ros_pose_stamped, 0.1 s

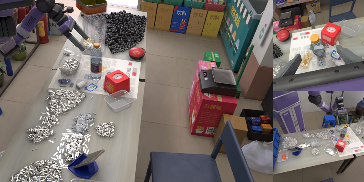R 702 6 225, 52 -44 -73, -65 -76 0, 110. Camera 33 -1095 940, 55 56 -62, 76 -64 11
pose: {position: {x: 0.7021, y: 0.0059, z: 0.2250}, orientation: {x: 0.874, y: -0.321, z: 0.343, w: 0.126}}
gripper: {position: 0.1100}

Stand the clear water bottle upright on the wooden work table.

pose: {position: {x: 0.7072, y: 0.0049, z: 0.2230}, orientation: {x: 0.874, y: -0.320, z: 0.343, w: 0.126}}
